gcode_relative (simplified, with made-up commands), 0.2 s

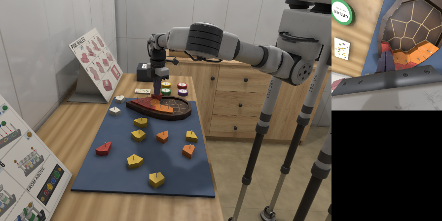R 583 -378 75, -1 0 -100, -24 97 0, 1. Base. Camera 967 584 531, -36 -80 -47, -92 39 5

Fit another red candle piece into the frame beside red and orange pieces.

G91 G1 X1.4 Y-1.1 Z-7.7 A0.0 B0.0 C0.0 S0.2
